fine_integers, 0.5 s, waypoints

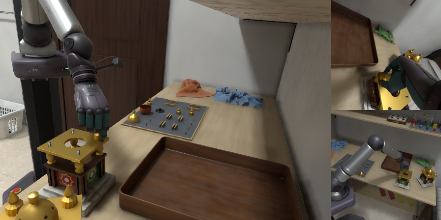R 707 60 169, 0 -1 -100, 100 0 0, 10, tips 13 30 125, 17 63 126, 6 45 69, -10 41 62, -21 41 56. Camera 1263 -113 472, -77 52 -37, 53 84 8
70698,5950,16916,22114,22219,-91,955,1290,2968,12451,1657,6344,12554,611,4502,6912,-974,4081,6242,-2121,4050,5639

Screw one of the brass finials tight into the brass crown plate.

70663,5962,16919,22123,22213,-103,1625,1076,2592,12418,2039,6795,12569,610,4497,6832,-978,4080,6240,-2089,4052,5652
